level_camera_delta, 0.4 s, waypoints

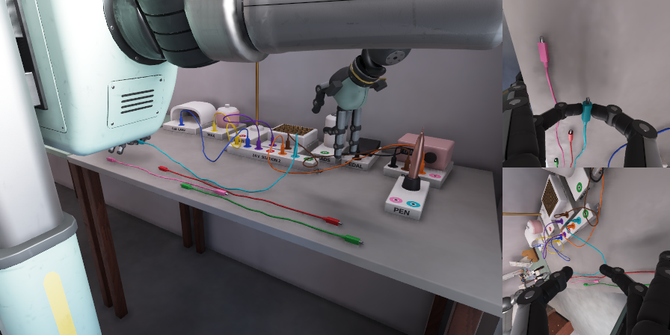R 170 190 749, -32 73 60, 37 68 -63, 40, tips 0 -30 145, 23 102 129, 0 28 147, -23 103 129. L -382 346 1035, 8 100 -6, 56 0 83, 9, tips 0 15 129, 23 -92 138, 0 -11 131, -23 -92 138. Base. Camera 1180, 0 39 92, 100 1 0

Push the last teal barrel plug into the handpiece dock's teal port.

R501501500500500500499t500500500i500500500m500500500r500499500 L648463432487521471491t500497499i500500500m500505498r500499500 B500500500
